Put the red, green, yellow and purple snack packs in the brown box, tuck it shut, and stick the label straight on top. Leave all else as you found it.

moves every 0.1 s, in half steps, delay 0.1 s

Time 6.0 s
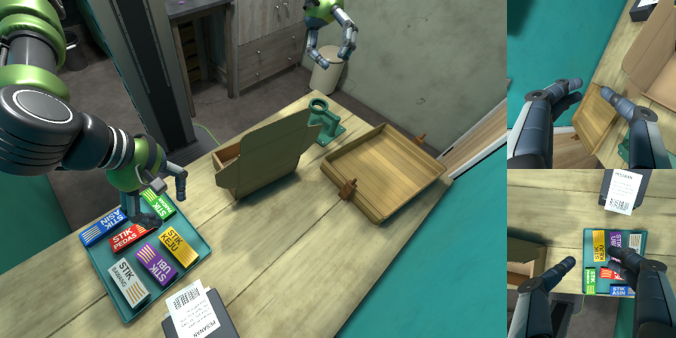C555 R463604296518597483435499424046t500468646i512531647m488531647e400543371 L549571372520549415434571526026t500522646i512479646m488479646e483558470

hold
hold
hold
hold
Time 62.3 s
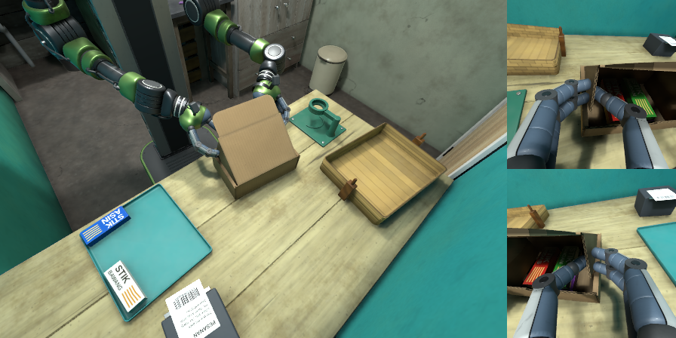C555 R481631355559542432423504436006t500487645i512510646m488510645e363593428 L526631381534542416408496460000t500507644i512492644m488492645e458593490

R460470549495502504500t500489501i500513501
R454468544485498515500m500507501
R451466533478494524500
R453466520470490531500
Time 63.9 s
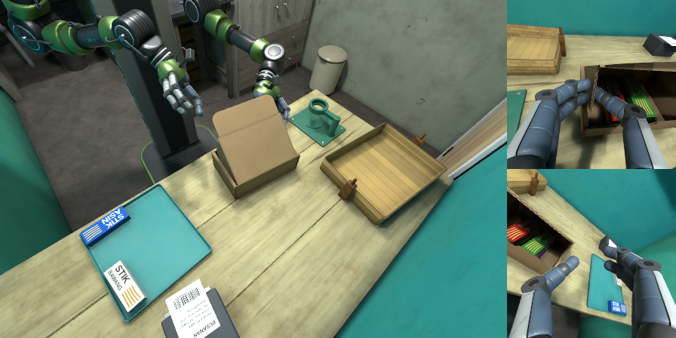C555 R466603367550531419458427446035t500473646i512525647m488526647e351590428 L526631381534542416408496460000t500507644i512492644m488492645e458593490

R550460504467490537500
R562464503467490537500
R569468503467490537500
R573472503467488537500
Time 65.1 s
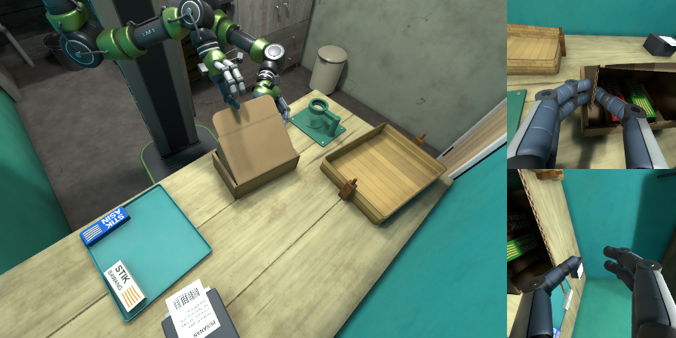C555 R494597372550517415509401485035t500474645i512525647m488526647e385593420 L526631381534542416408496460000t500507644i512492644m488492645e458593490

Rt500498500
hold
hold
Rt500497501 Lt500495498i500503499m500506497
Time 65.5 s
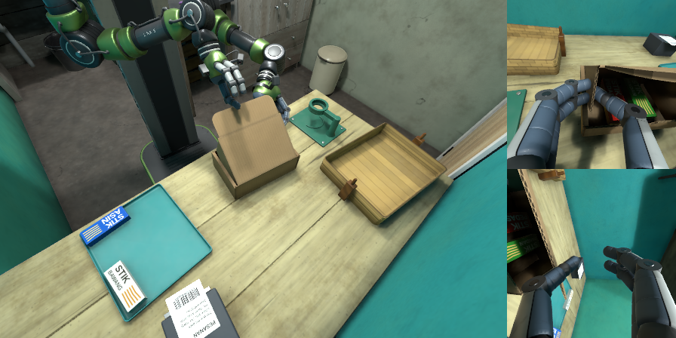C555 R494598372550518415509402485034t500474645i512525647m488526647e385593420 L526631381534542416408496460000t500507644i512492644m488492645e458593490

Lt500499500i500501500m500500501
Lt500501500i500498500m500498500
R498500499 Lt500502500i500497500m500497500
Rt500498500 Lt500504499i500496500m500496499
Lt500508500i500494501m500494500
Lt500508500m500495501
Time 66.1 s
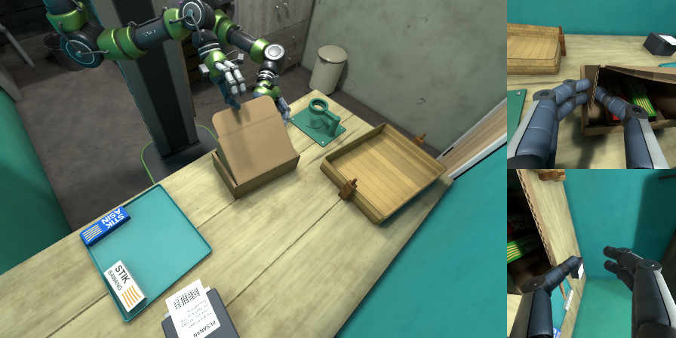C555 R494598372550518415509402485035t500473646i512525647m488526647e385593420 L526631381534542416408496461004t500510644i512489644m488489645e458593489

Rt500497500 Lt500506501i500495501m500496501
Lt500503501i500497501m500497501
Lm500498501
Rt500498501 L494494511i500498501
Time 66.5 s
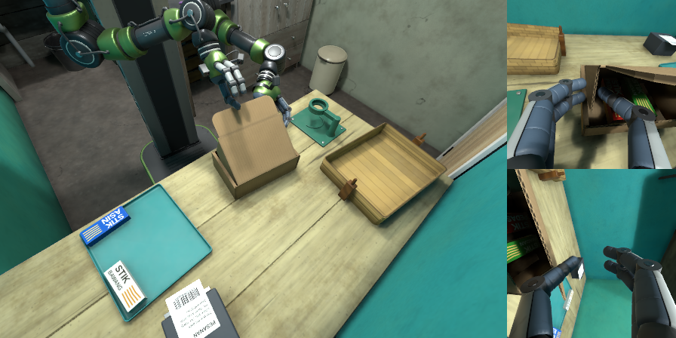C555 R494598372550518415509402485036t500472645i512525647m488526647e385593420 L526631381534542416408496461017t500518645i512484646m488484646e458593489

L489486528
L484480546
L482472559500502500500
Rt500499500 L498474567504502502500
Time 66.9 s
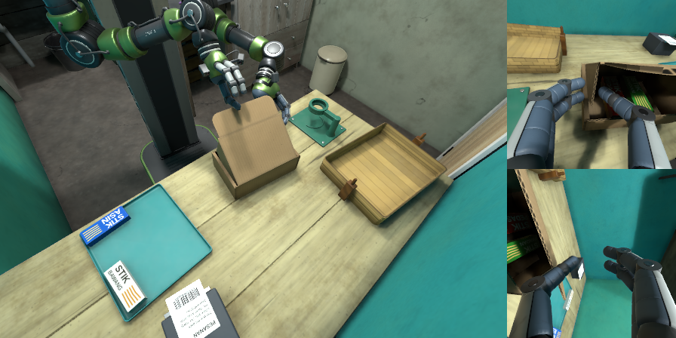C555 R495598372550518415509402485036t500472646i512525647m488526647e385593420 L525630384534542416408496461019t500519645i512482646m488482646e456593491

L533480570507504504500
L570486560513504505500
L596488540520504509500
Rt500499500 L597486502529506513500
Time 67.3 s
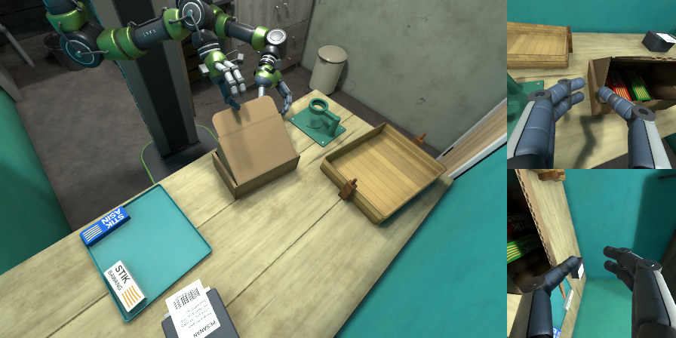C555 R494598372550518415509402485036t500472646i512525647m488526647e385593420 L529626395532545417408495462019t500519645i512482647m488482646e452592490

L581480455536506517500
Rt500499500 L562476418542508520500
L547474396543508521500
L533476386543508521500
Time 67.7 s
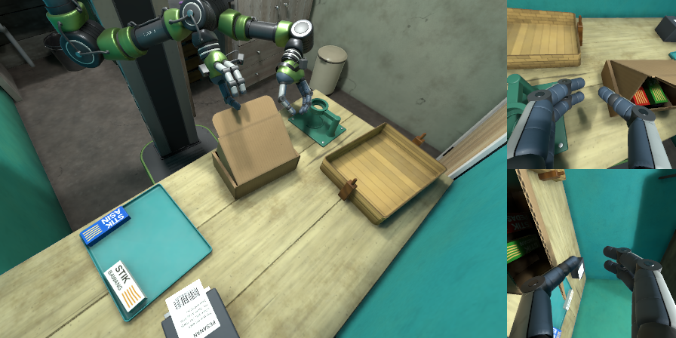C555 R494598372550518415509402485036t500473645i512525647m488526647e385593420 L543625392524562425407494465019t500519645i512482647m488482646e470594481

L518482385543508521500
L497492383545508522500
L474504384545510522500
L450514385543510521500
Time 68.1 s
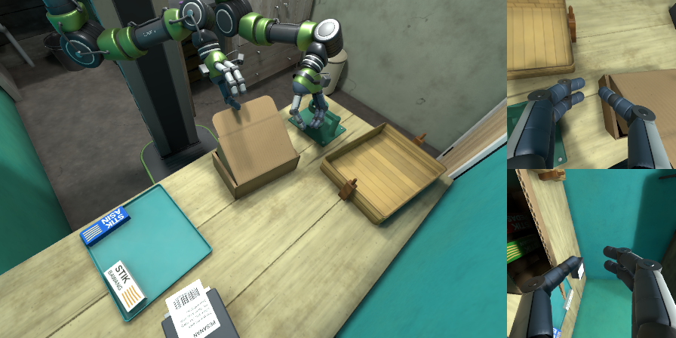C555 R494598372550518415509402485036t500473645i512525647m488526647e385593420 L547623373512581442406490467019t500519645i512482647m488482646e490589464

L430524390540508519500
L416532394537508520500
L408536396535508519500
L409540404534508518500
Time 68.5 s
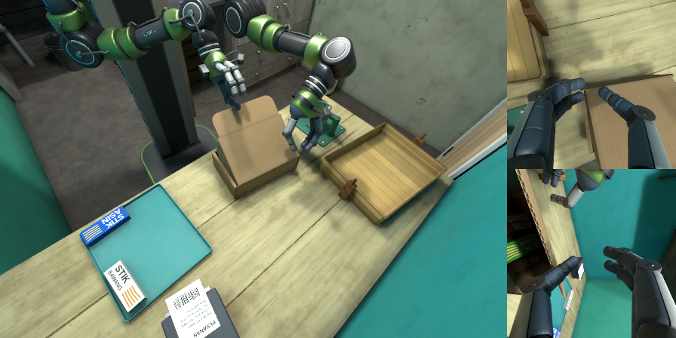C555 R494598372550518415509402485036t500473645i512525647m488526647e385593420 L538627355499593463406486469019t500519645i512482647m488482646e498581446

L410544413531506514500
L418550433524504510500
Rt500499501 L428556457
L441554482
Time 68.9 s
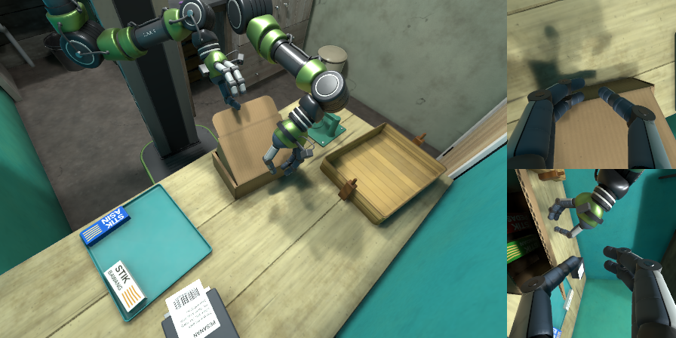C555 R494598372550518415509402485036t500473645i512525647m488526647e385593420 L523634340489597480406483470019t500519645i512482647m488482646e501569429

L458544502
L471528512500500500500
Rt500499500
Lt500501500
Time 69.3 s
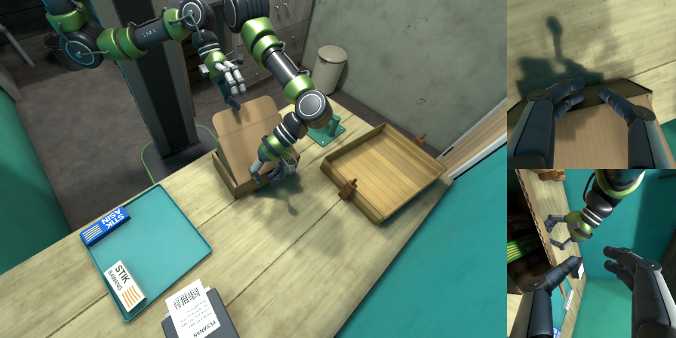C555 R494598372550518415509402485036t500473646i512525647m488526647e385593420 L516642338488598483406483470019t500519645i512482647m488482646e498569426

hold
Lt500502501
hold
R499500502496500498500t500498500
R497500505486500492500 Lt500502501m500499500
R494502511474500484500
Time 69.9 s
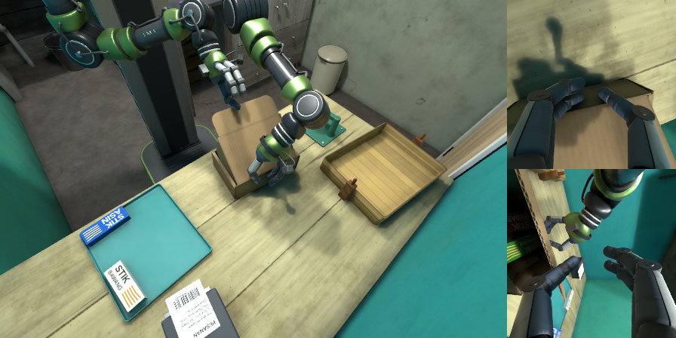C555 R494598372550517415509402485035t500473646i512525647m488526647e384593420 L515643339488598483406483470019t500518645i512482647m488482646e498569427

R492502516464500478500t500498500
R491504518459500476500
R490506519457500475500t500497500 Lt500503500
R490512519457498475500
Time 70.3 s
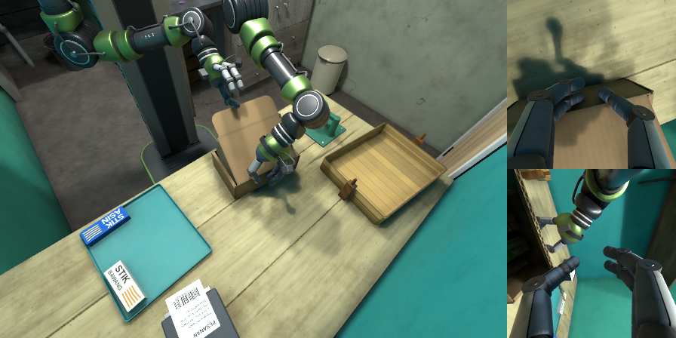C555 R493598374551499414499400501034t500474645i512525647m488526647e380594420 L515643339488598483406483470019t500518646i512482647m488482646e498569427

R490518519457498475500
R490526519459498476500t500495501 Lt500503501m500500501
R492536514467498480500t500493501
R495548509t500492502
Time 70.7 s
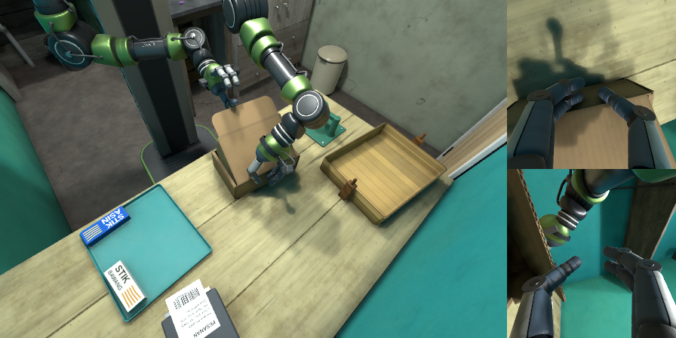C555 R491599377549472417486404524031t500477644i512525647m488526647e376594420 L515643339488598483406483470020t500519645i512482647m488482646e498569427

R499554502t500490502
R501558494t500487503 Lm500501500
R504556488498500499500t500485503
R505552487502500501500t500486503
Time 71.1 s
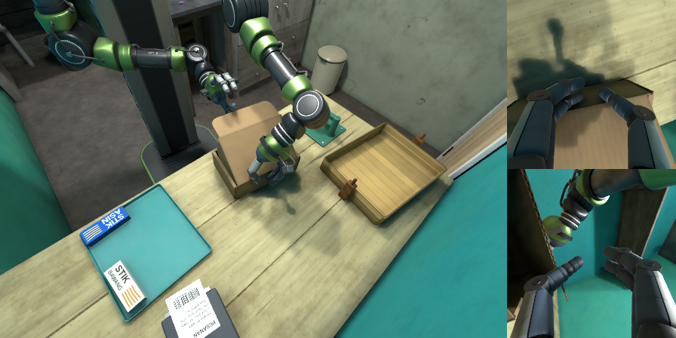C555 R491606379548464420481407530031t500478644i512525647m488526647e376594420 L515642338488598483406483470020t500519646i512482647m488482647e498568426

R505548487507500504500t500490501 L496502507
R508546486511500508500 Lm500500499
R509544482518500512500t500496500
R511540479524500515500t500499500
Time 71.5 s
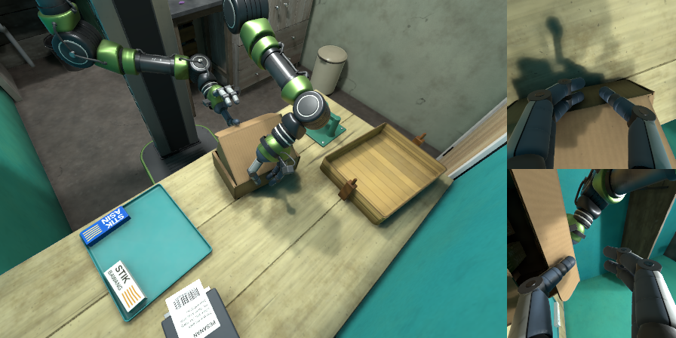C555 R492615377549468419483405527042t500466646i512525647m488526647e378594420 L515643338488598483406483470021t500520646i512482647m488482647e498569427

R511532474531500519500t500500501
R511524474536500522500t500499501
R511516474541500524500
R512510477543500525500 Lt500501500
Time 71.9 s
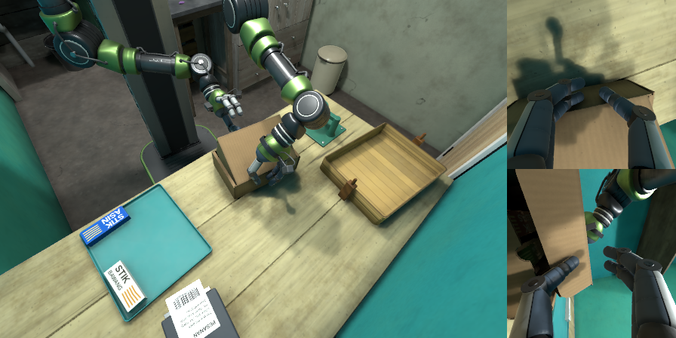C555 R494620374551483416491402515036t500473645i512525647m488526647e380594420 L515643339488598483406483470021t500520646i512482647m488482646e498569427

R511506479543500525500
R511506483544500524500
R509506487544500524500t500494501
R507510490542500523500
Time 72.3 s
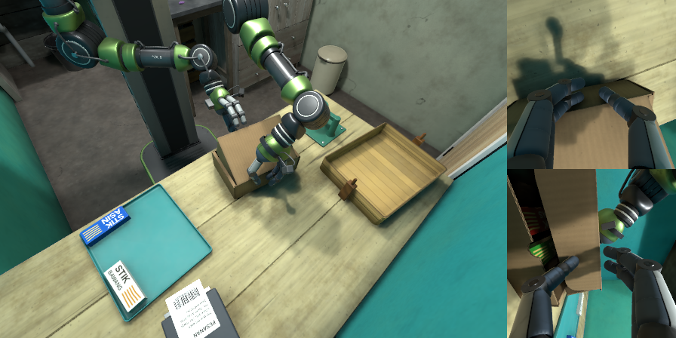C555 R496623370551514415507401488036t500472646i512525647m488526647e382594420 L515643339488598483406483470020t500520645i512482647m488482646e498569427

R506514494538498522500t500497500
R502522496534498521500t500499500
R500526500529500518500t500501499i500498499
R499526502525500513500t500508498i500494498m500495499 Lt500501501m500500501
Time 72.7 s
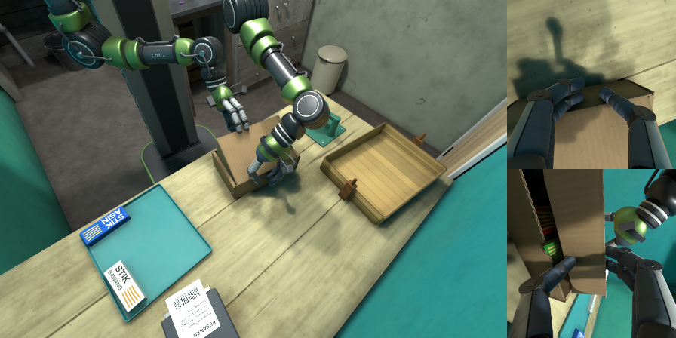C555 R496626369548538421520408467041t500469646i512527647m488527647e388593419 L515643339488598483406483470020t500520645i512482647m488482646e498569427

R499518502516500508500t500514496i500490497m500491498 Lt500500501
Rt500518495i500486497m500487497
Rt500514496i500488497m500489497
R498502499t500507499i500492499m500493499
